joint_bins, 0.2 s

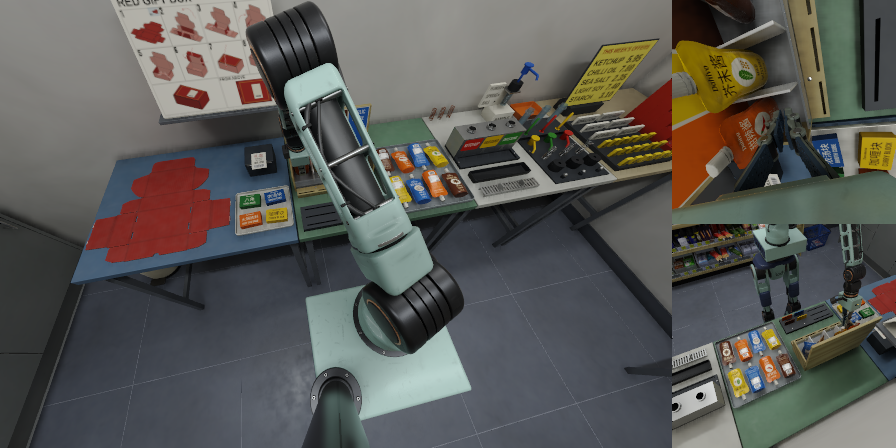R joints -22 51 -12 93 13 21 -86, 632 124 90, 29 0 -96, -96 -1 -29, 4. Torso joints 438. Base. Camera -15 122 757, 49 -10 -87, -20 -98 0

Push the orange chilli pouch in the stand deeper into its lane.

130 138 131 122 128 123 128 13 128 128 128 128
